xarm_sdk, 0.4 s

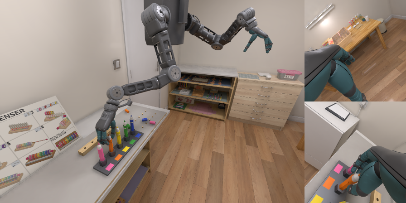R 75 -666 126, 0 0 -100, 20 -98 0, 31, tips 15 24 125, 24 70 125, 7 69 125, -10 40 66. L 543 168 477, 0 0 -100, -100 0 0, 96, tips 15 12 123, 21 -106 124, 4 -106 125, -13 -107 122. Base. Camera 548 -961 570, -53 73 -43, 81 58 -1
right.set_servo_cartesian([75.5, -665.9, 125.8, -180.0, -0.2, 11.7])
right.set_gripper_position(273)
right.move_thumb(15.2, 23.6, 124.7)
right.move_index(23.8, 69.8, 125.1)
right.move_middle(6.6, 69.2, 125.0)
right.move_ring(-9.9, 40.3, 65.6)
left.set_servo_cartesian([542.5, 168.2, 477.3, 180.0, 0.0, -90.0])
left.set_gripper_position(850)
left.move_thumb(15.1, 12.0, 123.1)
left.move_index(21.1, -105.7, 124.2)
left.move_middle(4.0, -106.2, 125.3)
left.move_ring(-12.5, -106.9, 121.5)
base.move(0.0, 0.0, 0.0)

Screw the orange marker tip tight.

right.set_servo_cartesian([77.0, -666.7, 126.3, -180.4, -0.5, 61.7])
right.set_gripper_position(277)
right.move_thumb(15.1, 22.9, 124.2)
right.move_index(23.6, 70.6, 125.0)
right.move_middle(6.6, 69.9, 125.0)
right.move_ring(-9.9, 40.7, 64.9)
left.set_servo_cartesian([542.6, 168.0, 477.2, 180.0, 0.0, -89.9])
base.move(0.0, -0.1, 0.0)
